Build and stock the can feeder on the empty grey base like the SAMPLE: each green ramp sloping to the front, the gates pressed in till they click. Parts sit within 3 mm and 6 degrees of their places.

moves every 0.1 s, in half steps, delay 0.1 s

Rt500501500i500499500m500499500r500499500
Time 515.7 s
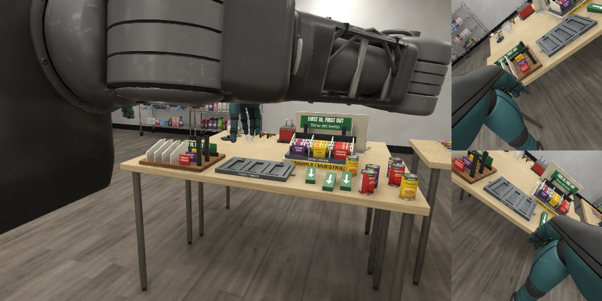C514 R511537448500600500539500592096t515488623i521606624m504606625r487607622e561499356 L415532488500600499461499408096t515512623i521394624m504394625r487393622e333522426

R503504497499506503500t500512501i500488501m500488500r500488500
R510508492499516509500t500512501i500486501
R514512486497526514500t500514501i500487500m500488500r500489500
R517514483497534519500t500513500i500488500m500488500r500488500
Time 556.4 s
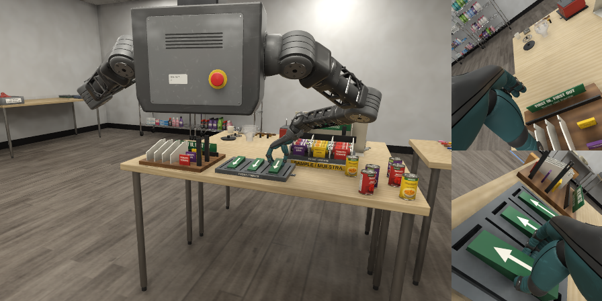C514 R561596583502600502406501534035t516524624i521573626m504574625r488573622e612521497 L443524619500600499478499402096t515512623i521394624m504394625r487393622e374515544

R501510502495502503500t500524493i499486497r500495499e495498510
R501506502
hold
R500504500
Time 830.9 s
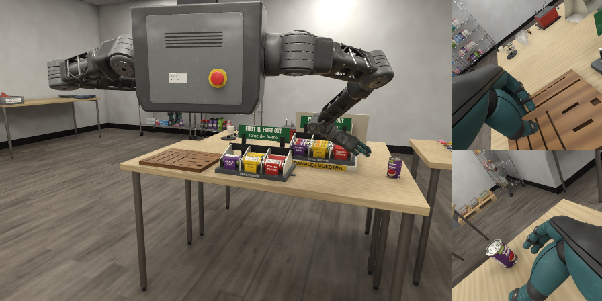C514 R649575567572550547545519412070t515504625i524590626m506590625r490540566e619494501 L439552608505600508460510409016t515469625i524438626m506438626r490460566e355498526

R616504489501486464500
R616506489503486463500
R610506490502486466500e493524507
R597508489503488470500
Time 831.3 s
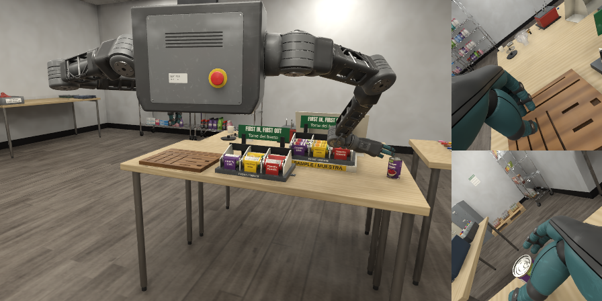C514 R673576565577531556557507418070t515504625i524590626m506590625r490540566e620497499 L439552608505600508460510409016t515469625i524438626m506438626r490460566e355498526

R565516495502492480500
R534528498501496490500
R512524500
hold
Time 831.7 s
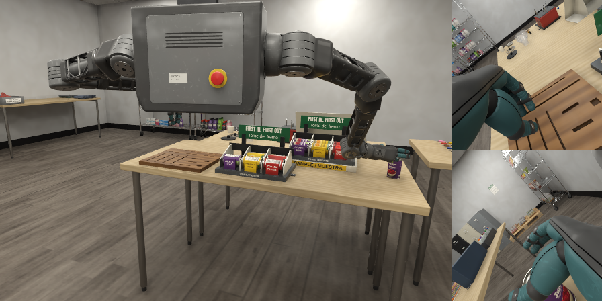C514 R685579564577521560561499421070t515504625i524590626m506590625r490540566e618503501 L439552608505600508460510409016t515469625i524438626m506438626r490460566e355499526

hold
R500500500500500500500
hold
R498510501
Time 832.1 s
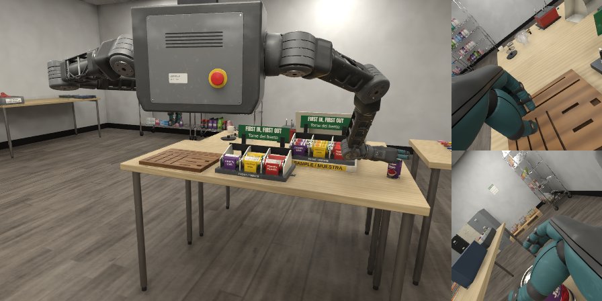C514 R685579564577521560561500421070t515504625i524590626m506590625r490540566e617504502 L439552608505600508460510409016t515469625i524438626m506438626r490460566e355499526

R501530502
R501550502
R498560501500502500500
R498560501
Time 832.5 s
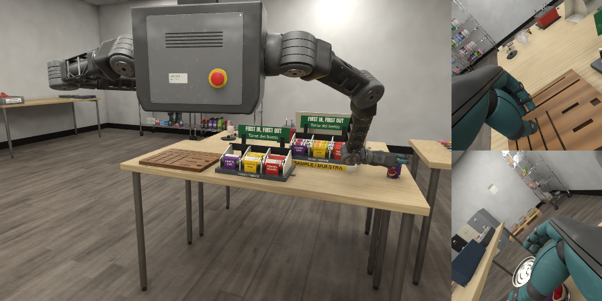C514 R685588564578521559561499421070t515504625i524590626m506590625r490540566e612511505 L439552608505600508460510409016t515469625i524438626m506438626r490460566e355499526

R499556503
R501544502
R500524500
hold
